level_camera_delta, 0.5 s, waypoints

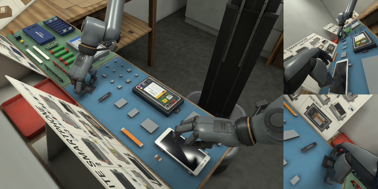R -211 604 579, 0 100 0, -53 0 -85, 20, tips 17 21 107, 26 70 109, 6 44 72, -13 40 64. L 134 530 312, -33 94 8, 91 34 -23, 60, tips 17 -8 124, 27 -84 125, 6 -85 124, -13 -41 67. Camera 604, 0 74 67, 100 1 0

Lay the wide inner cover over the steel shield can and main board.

R523447494500476500499t500501500i500499500m500500500r500500501 L500500500500500500501t500501500i500500500m500500500r500500500
